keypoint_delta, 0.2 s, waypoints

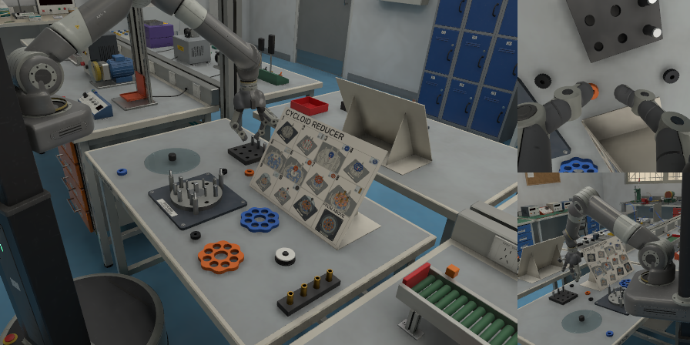R -19 593 1357, 5 100 0, 97 -5 25, 24, tips 0 -25 176, 30 124 157, 0 22 178, -30 123 159. Base. Camera 722, 1 48 87, 100 -2 0

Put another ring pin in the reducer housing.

R535500545496501504507500495t500500500i500500500m500500500r500503498 B500500500
